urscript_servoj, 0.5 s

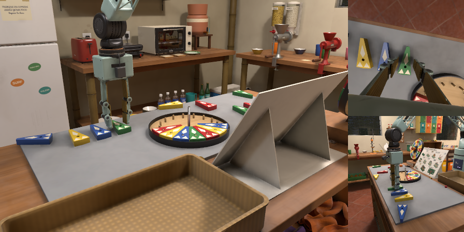R joints -11 61 76 0 42 8, 955 174 53, 0 0 -100, 4 -100 0, 57. Torso joints 249. Base. Camera 6 592 431, 76 -55 -34, -59 -81 -1
servoj([-0.1861, 1.0711, 1.3348, -0.0024, 0.7352, 0.1435])
rq_move(172)
set_torso([0.249])
set_base([0.000, 0.000, 0.0000])

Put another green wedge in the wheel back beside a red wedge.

servoj([-0.1861, 1.0685, 1.3358, -0.0024, 0.7363, 0.1436])
rq_move(214)
